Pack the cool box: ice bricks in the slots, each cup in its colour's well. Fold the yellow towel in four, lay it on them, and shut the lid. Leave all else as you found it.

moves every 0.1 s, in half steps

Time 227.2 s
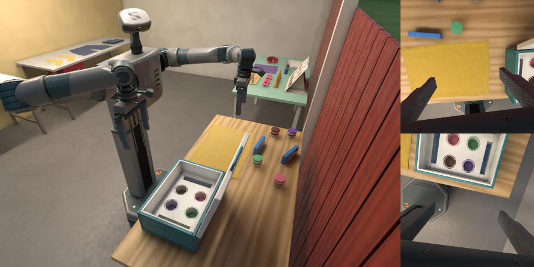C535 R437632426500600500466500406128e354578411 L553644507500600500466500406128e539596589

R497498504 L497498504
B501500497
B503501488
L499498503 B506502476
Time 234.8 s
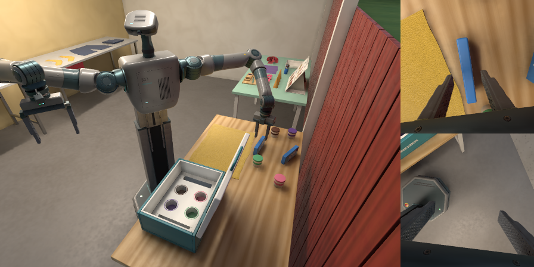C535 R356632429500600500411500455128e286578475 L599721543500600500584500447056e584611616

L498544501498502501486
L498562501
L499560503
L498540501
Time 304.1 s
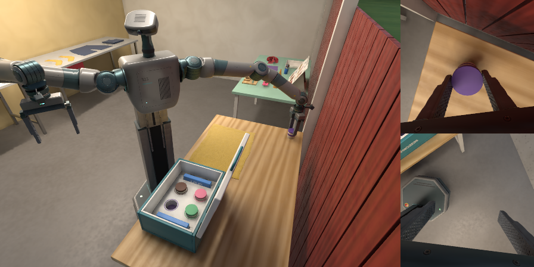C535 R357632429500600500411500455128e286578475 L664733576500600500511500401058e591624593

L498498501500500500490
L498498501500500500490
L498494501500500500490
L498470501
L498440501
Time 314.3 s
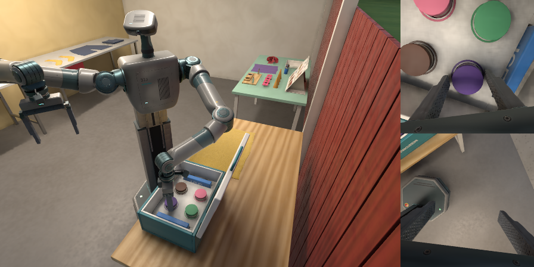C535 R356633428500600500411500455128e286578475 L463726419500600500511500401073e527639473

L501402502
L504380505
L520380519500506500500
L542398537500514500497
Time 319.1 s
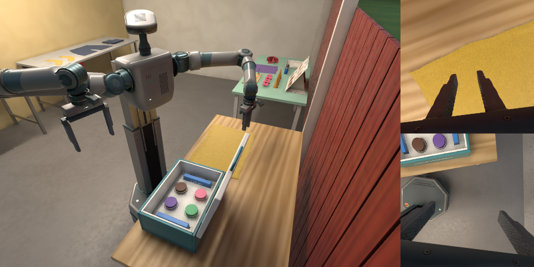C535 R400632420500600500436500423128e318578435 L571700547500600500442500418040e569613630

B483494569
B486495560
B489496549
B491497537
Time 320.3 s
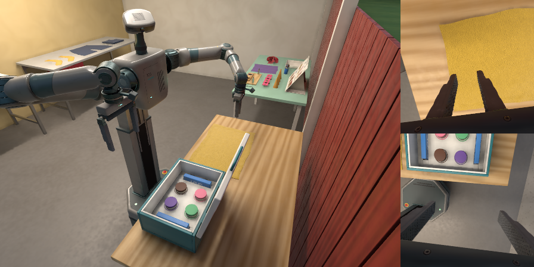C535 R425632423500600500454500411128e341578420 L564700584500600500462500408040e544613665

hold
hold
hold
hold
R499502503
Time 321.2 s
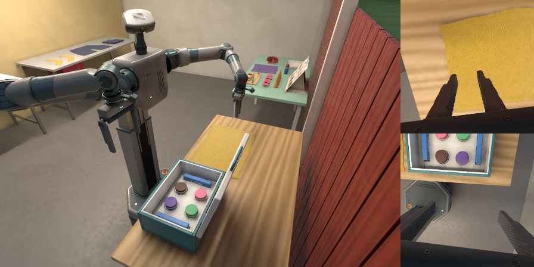C535 R426635423501600503452503412128e341581419 L564700584500600500462500408040e544613665

R514528502509506496500e513542480
R518534505509506496500e515550477
R523538507511508495500e519556475
R529542508513508494500e523562473
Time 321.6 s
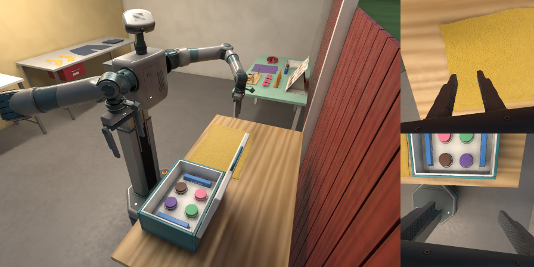C535 R430641424504600509449509415128e343588415 L564700584500600500462500408040e544613665

R532546511513510496500e528568471
R537550513513510496500e534574470
R542556517516510497500e541580469
R548558521518510496500
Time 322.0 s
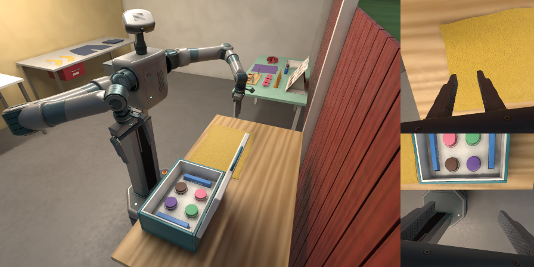C535 R436650426507598517444518419128e348599411 L564700584500600500462500408040e544613665

R555560527518510496500
R560562533516508497500e561594470
R565564542517508498500e567598474
R571562546518506500500e575594477
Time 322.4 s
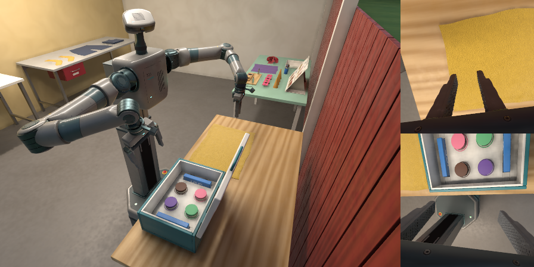C535 R447660431509596527440527424128e357614406 L564700584500600500462500408040e544613665

R575562555518506500500e586590480
R582560563519504502500e594588483
R584560573517504503500e601586489
R588556580515502504500e610584493
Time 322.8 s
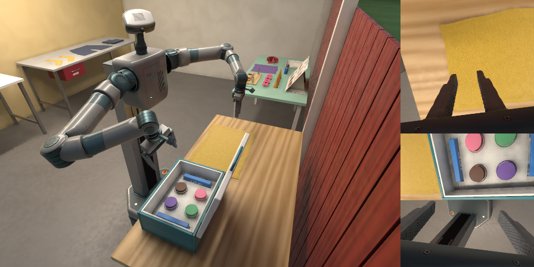C535 R461671441508592537438534429128e372629403 L564700584500600500462500408040e544613665

R589554588513502505500e615580500
R590550594513500505500e621576506
R589546601512498506500e628566511
R588542608510496506500e633560518
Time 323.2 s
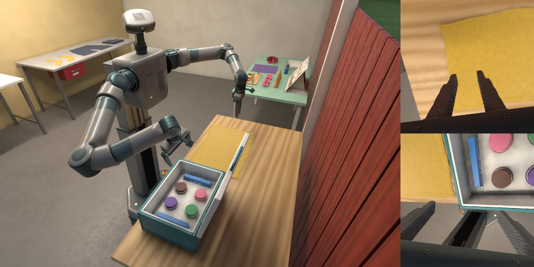C535 R476680457504590544437537432128e392642404 L564700584500600500462500408040e544613665

R585536616507494505500e638552524
R582532623505494506500e640544532
R577528627501492506500e640536537
R572526630499492507500e642528545
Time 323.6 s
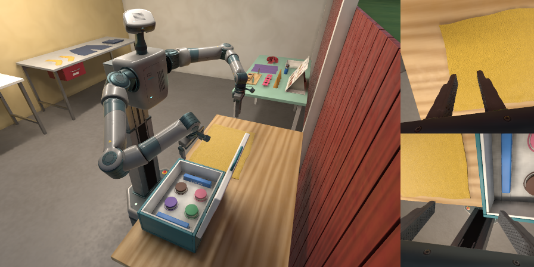C535 R490686477498589546438535430128e415650409 L564700584500600500462500408040e544613665

R566522630496490506500e643520551
R559520631495490504500e639512557
R550516631493490503500e634504562
R543514630490490503500e631498568
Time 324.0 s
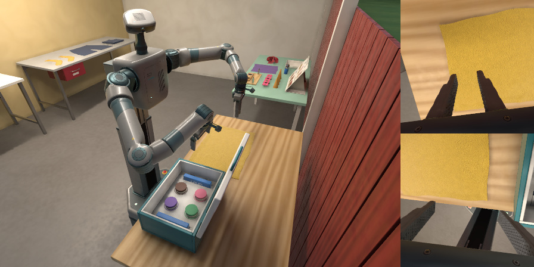C535 R500690500492590543441531425128e439652418 L564701584500600500462500408040e544613665

R537512627488490503500e626492572
R531512623487490502500e623484578
R525512619487490500500e614478580
R519512613486490498500e606474582
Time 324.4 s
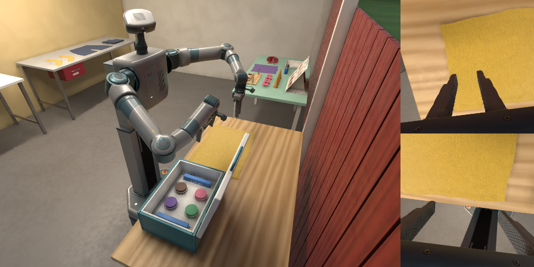C535 R506692521488593535445523420128e460650431 L564700585500600500462500408040e544613665

R514510607483490497500e597474582
R510510598482490495500e589472583
R505510593482490495500e583470584
R502512586483492493500e573470582
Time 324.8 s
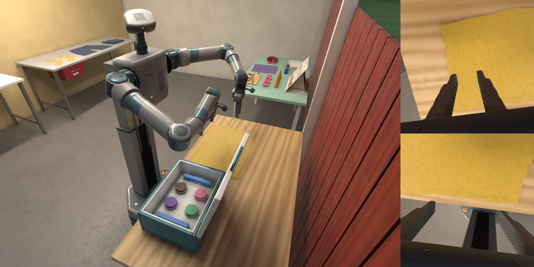C535 R508694537488596524451516414128e476645445 L564700585500600500462500408040e544613665

R498512579483492493500e567466579
R496512571483492493500e559466576
R496510564483492493500e554466574
R498510559485494492500e547470573
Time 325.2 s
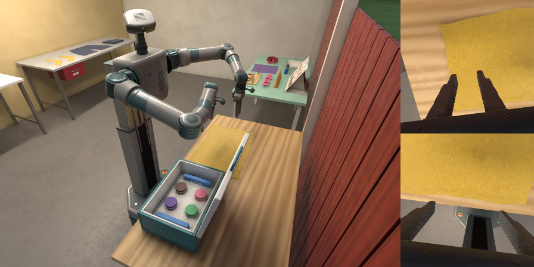C535 R508697550491599514455508411128e487639458 L564700585500600500462500408040e544613665

R495510554487494491500e539472568
R495510545487496491500e534472561
R494508538489494492500e529474555
R494508534489496492500e524478550
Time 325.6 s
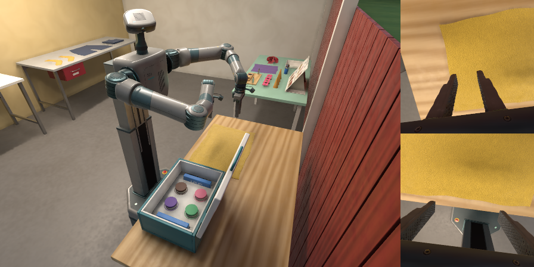C535 R507699557496600506458504409128e493634469 L564701585500600500462500408040e544613665

R494506529490496494500e520480541
R495506522493496495500e516484537
R495504518493498495500
R497502512496498495500
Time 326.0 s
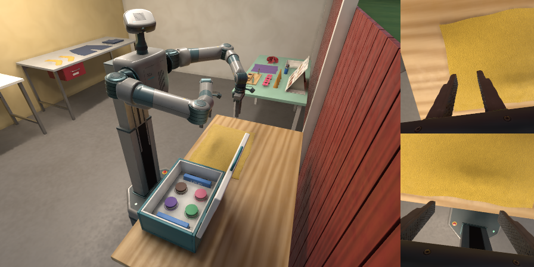C535 R507700561499600501460501408128e496631476 L564700585500600500462500408040e544613665

R495500509
hold
R496498502
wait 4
R496498500
hold
hold
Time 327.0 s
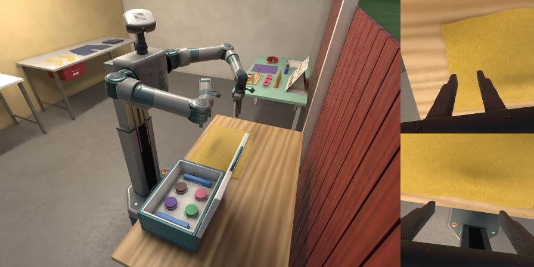C535 R507700562500600501460500408128e497631478 L564700584500600500462500408040e544613665

R496498500
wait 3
R497514499 L501510475
R497532499499500498491 L507524450
R496554497 L513542421
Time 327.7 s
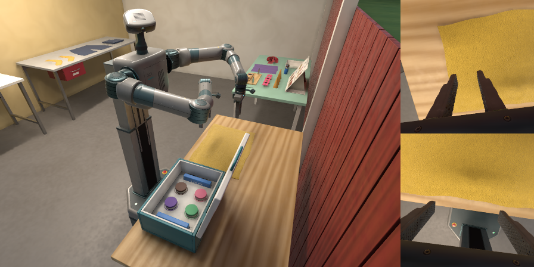C535 R506702563500600500460500408119e496632478 L564702582500600500462500408040e546614662

R498564496499500498484 L515550404
R499574498 L517556394
R497578499500500500478 L517556389499502498500
R498580501 L517556389
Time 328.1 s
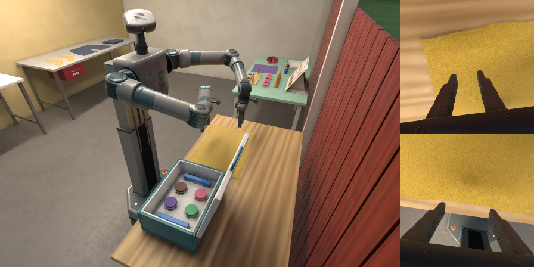C535 R507714562500600500460500408081e495639479 L568711565500600500461500408040e552619645

R496580500500498500480 L518558391
R497580499 L518558391e517538383
R497580499499500498487 L517560394
R497576499 L516566396
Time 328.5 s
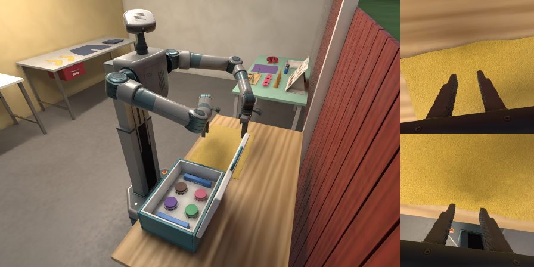C535 R507728562500600499461499408048e493647480 L571722547500600500461500408040e556626625

R498570501499500498492 L514576409499502498500
R500562500 L509586436
R497552499 L503590465
R497540499 L501576488
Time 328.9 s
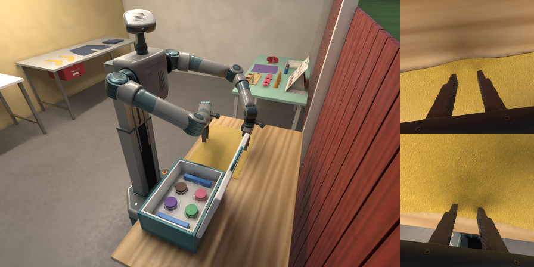C535 R507739562500600499461499408040e491653482 L573736534499600501460500408040e555635610

R497528499 L499554498
L498528501
R497506499502500499490 L498512501499500498492
R498504501502500499490
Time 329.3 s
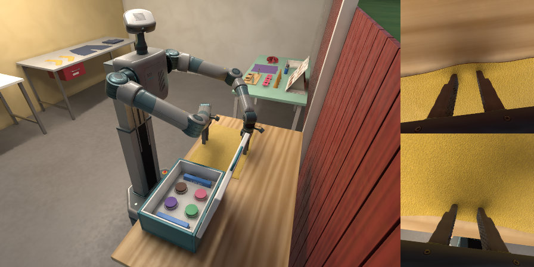C535 R507743562500600499461499408030e490655483 L574743534500600500460500408032e554639609

R498504501500500500492 L499502503500500500490
L500502504500500500490
R499504503500500500491 L501502506500500500491
hold
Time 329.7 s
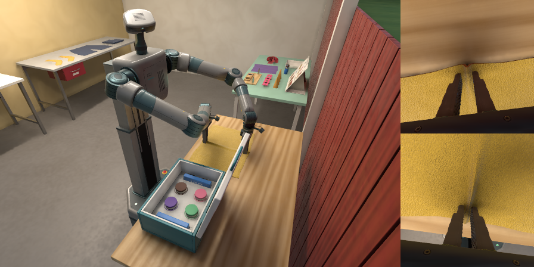C535 R507743563501600499461499408014e490655483 L574743534500600499460500408014e554639609

R499502503500500500495 L501502506500500500494
R499502503
R499502503500500500495 L501502506502500499495
hold
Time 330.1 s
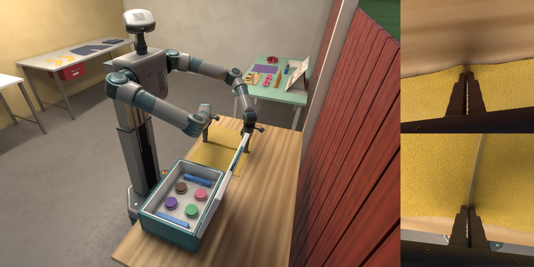C535 R507743563500600499461499408004e490655483 L574742534500600499460499408004e554639610

L498500505
R498500501
R498494501 L497494504
R498472501 L499472503
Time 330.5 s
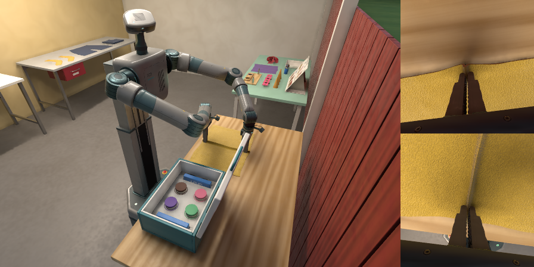C535 R507742563500600499461499408004e490655484 L574742535501600500460500408004e554639610

R498446501 L499444503
R497414499 L498412501
R496392500 L496390500
R497380504 L496380502
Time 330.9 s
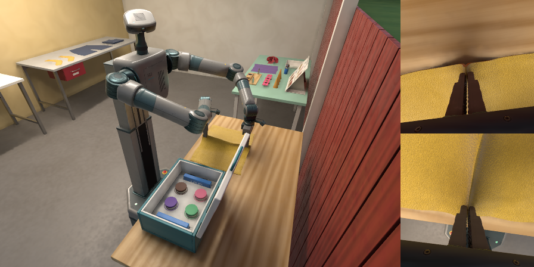C535 R507728564501600500461500408004e493648482 L574728535501600500460500408004e555632613

R499378507 L498376505501500502500
R502378513 L503378512e509430522
R503378516 L505378515
R506380522 L506378522
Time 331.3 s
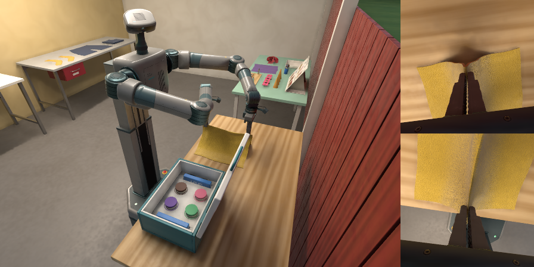C535 R508708566501600500461500408004e496636482 L575708537501600500460500408004e557621617

R506382526 L508380525
R508382530e518438527 L509380529
R509386529 L509384529
R509402527 L508400525
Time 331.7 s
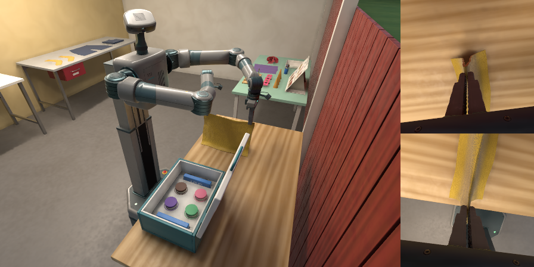C535 R510688571501600499461500408004e500625487 L577688542500600500460500408004e557610623

R505422520 L505422520
R501452511 L501452511
L500476504
L498492501
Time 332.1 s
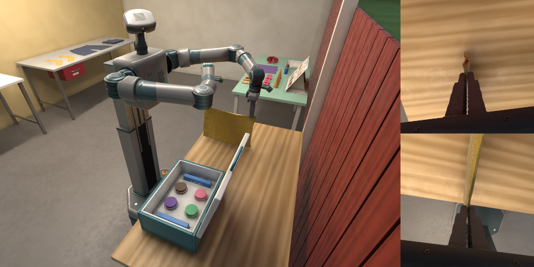C535 R511681573501600499461500408004e501618489 L578681544500600500460500408004e557605626

R497498499
hold
hold
hold
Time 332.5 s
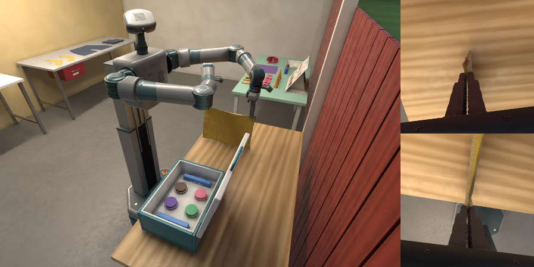C535 R511681573501600499461500408004e501618489 L578681544500600500460500408004e557605626

hold
L496496497
hold
hold
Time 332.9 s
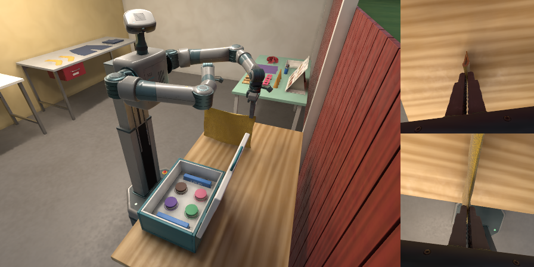C535 R511681573501600499461500408004e501618489 L578680544500600500460500408004e557605626

hold
hold
hold
hold
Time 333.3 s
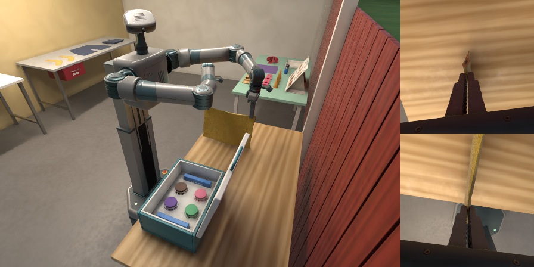C535 R511681573501600499461500408004e501618489 L578680544500600500460500408004e557605626

hold
hold
hold
hold
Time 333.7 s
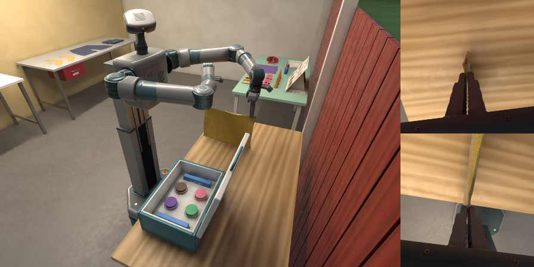C535 R511681573501600499461500408004e501618489 L578680544500600500460500408004e557605626

hold
hold
hold
R489512481 L488512479
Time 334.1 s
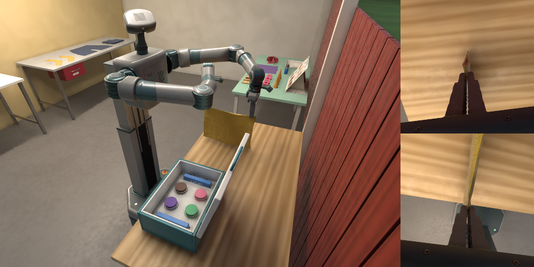C535 R511681573501600499461500408004e501618489 L578680544500600500460500408004e557605626

R480528459501502502500 L480530459
R470550434 L469552435499500498500e505524442
R464564422 L463564420
R462574416 L461574415497500499500
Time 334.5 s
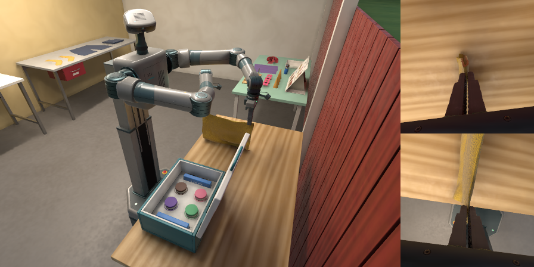C535 R507689562500600500460500408004e498623480 L574689533500600500460501408004e557608618

R460578417 L462578416
R461580419 L463580418
R461580419 L463578418
R460580417 L462578416
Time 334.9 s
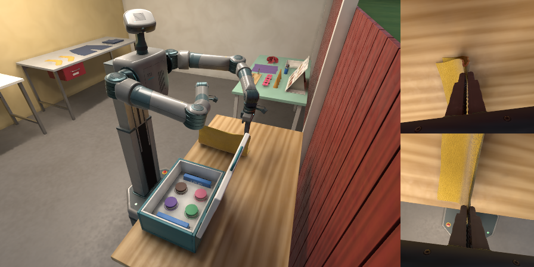C535 R501703549500600500460500408004e492631467 L568703520500600500460500408004e557617604

R460580417 L462578416
R460580417 L462580416
R461580419 L463580418
R463580418 L463580418
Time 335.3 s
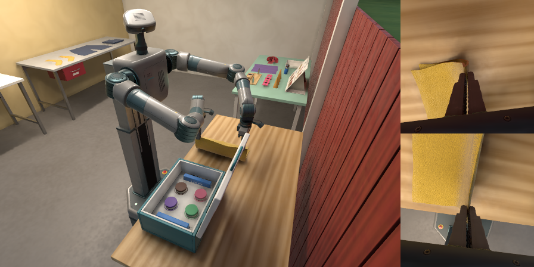C535 R495715536500600500460500408004e484639453 L562715507500600500460500408004e554626589

R461580419 L463580418
R461580419 L463580418
R461580419 L463578420
R463574424 L465572424
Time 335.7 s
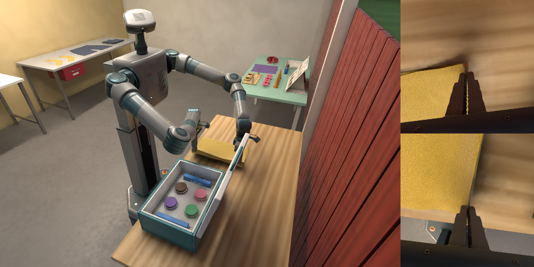C535 R489731521500600500460500408004e473646442 L556731492500600500460500408004e547635574

R466566430 L468562429
R472550442 L474548442
R477538453500500500526 L478536455499500498526
R487520473 L487520473
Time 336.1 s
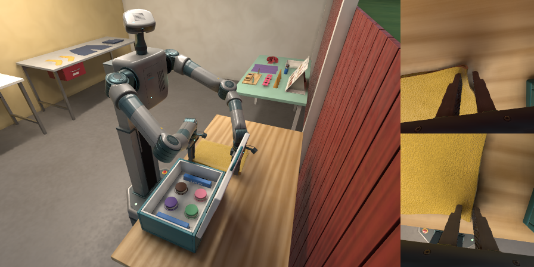C535 R484740511500600500460500408031e463650433 L552739482500600500460500408030e539642562

R492510488 L492510488
hold
R499494503 L499494503
R499472498 L498472501
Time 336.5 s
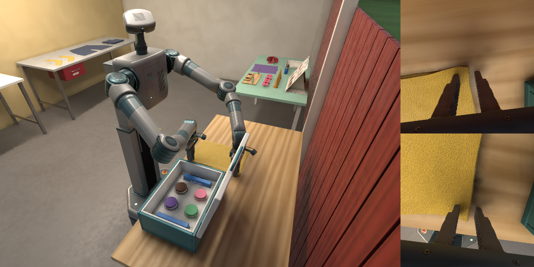C535 R484740510500600500460500408030e461650432 L551740481500600500460500408030e538643560

R500448496500504500500 L497448504500496500500
R507434492502516499500 L502434521498484501500
R514434493503530501500 L504440545497470504500
R524444495504540503500 L512454565498460505500
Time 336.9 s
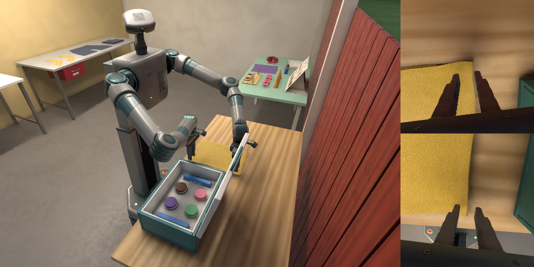C535 R485730508500600502451501413030e461645429 L552730484500600499470499405030e542638565

R529454499504544503500 L514468575499456507500
R530464499504546503500 L515476577499456507500
R530470497505546502500 L515480577496456506500
R530474494505546502500 L513480578496454506500
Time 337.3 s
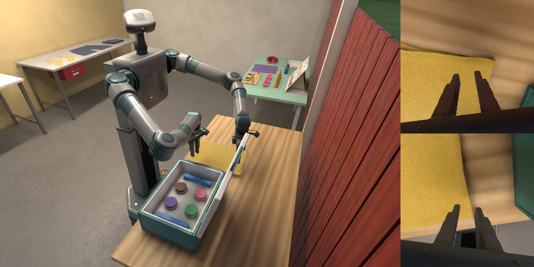C535 R491724508499600504430502429030e460643428 L554727497497600497496497400030e549635579

R530480494505544502500 L515480577496454506500e528488580
R532484493505544502500 L515480577499454507500
R534488492505546502503 L515482577499456507500
R535492490505546502500 L513484576499456507500
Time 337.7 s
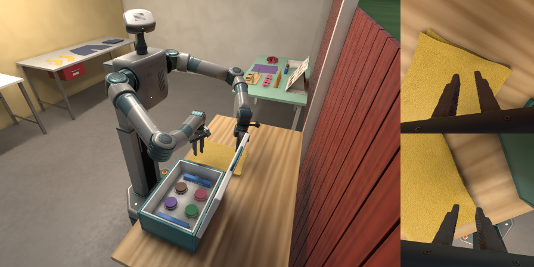C535 R496721507499600508413503450033e459643427 L557724510495600494523496403030e553633593

R537494489505546502500 L509484573498456505500
R537498489504544500500 L504484572498454505500
R537500489504544500500 L498486570498454505500
R536502487504544500500 L491490569499454507500
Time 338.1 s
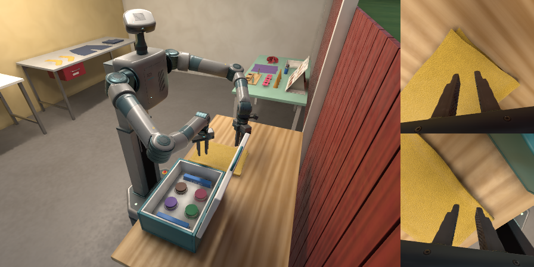C535 R503721505501599511403503474033e457645426 L558721522494599491548495412030e555631608

R538504486505546502505 L485494565499456507503
R539504483505546502500 L476498561498456505500
R540506485505546502500 L468500558496456506500
R540506485504544500500 L457504554496454506500
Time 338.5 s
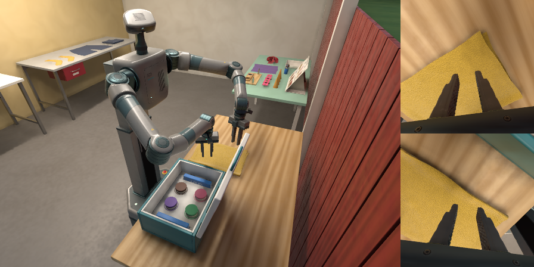C535 R510722502502599513400502501038e456647426 L554721532493599488569496428033e555632620

R538508486504544500504 L449508551496454506506
R539506483504546500500 L440512547498454505500
R537506484505546502504 L438514546499456507507
R535506485505542502500 L440512540499460507500e490512543
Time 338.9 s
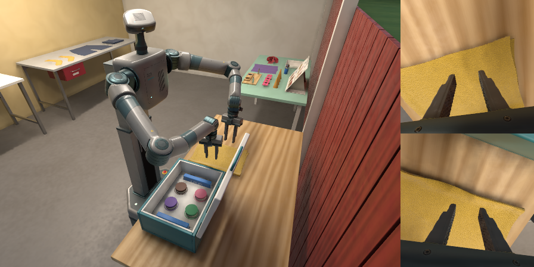C535 R517724499505599515404501528046e456649427 L545723540493599485586498449046e553635631

R530506488504534500500 L448510534498466505500
R520504490502522499500 L465506524499476503500
R509500496 L481502511
L493500503
